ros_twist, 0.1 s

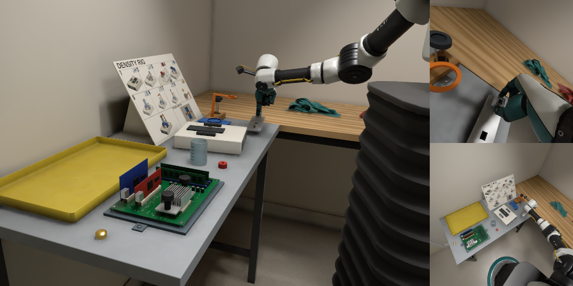R 333 -725 60, 7 -2 -100, -19 -98 0, 7, tips 15 31 125, 16 62 125, 7 44 66, -9 40 58, -21 40 53. Base. Camera 426 657 396, 6 -94 -33, -100 -7 4

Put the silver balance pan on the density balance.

twist: {linear: {x: 0.000, y: 0.000, z: 0.023}, angular: {x: 0.00, y: 0.00, z: 0.00}}
gripper: {position: 0.000}
thumb: {thumb_x: 0.000, thumb_y: 0.000, thumb_z: 0.000}
index: {index_x: 0.000, index_y: 0.000, index_z: 0.000}
middle: {middle_x: 0.000, middle_y: 0.000, middle_z: 0.000}
ring: {ring_x: 0.000, ring_y: 0.000, ring_z: 0.000}
little: {little_x: 0.000, little_y: 0.000, little_z: 0.000}
cmd_vel: {linear: {x: 0.000, y: 0.000}, angular: {z: 0.00}}
